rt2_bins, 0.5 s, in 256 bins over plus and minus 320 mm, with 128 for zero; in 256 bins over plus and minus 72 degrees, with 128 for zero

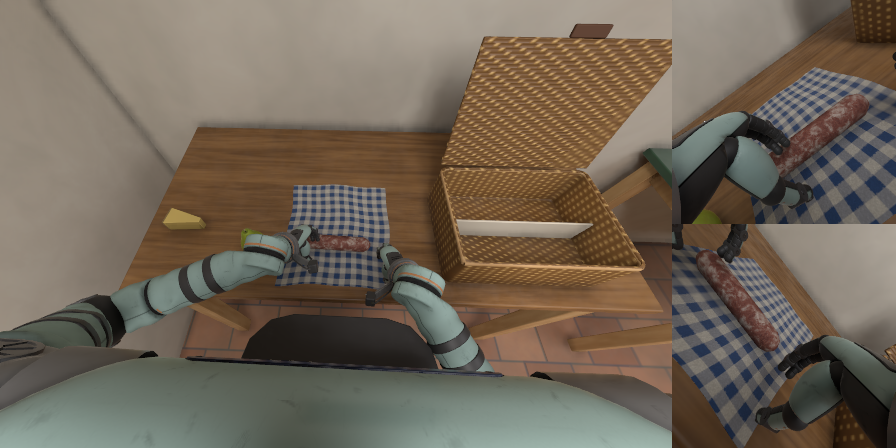R 306 -104 54, 6 1 -100, 99 13 6, 48, tips 12 9 104, 18 70 105, 3 70 105. L 341 75 71, -1 -27 -96, -100 8 -1, 49, tips 12 -8 105, 18 -70 105, 3 -70 105. Base. Camera 68 4 652, 52 2 -86, 5 -100 0

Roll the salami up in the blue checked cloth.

0 123 140 110 128 132 123 104 128 128 128 128 128 128 128 128 128 112 144 103 152 127 124 102 128 128 128 128 128 128 128 128 128 128 128 128
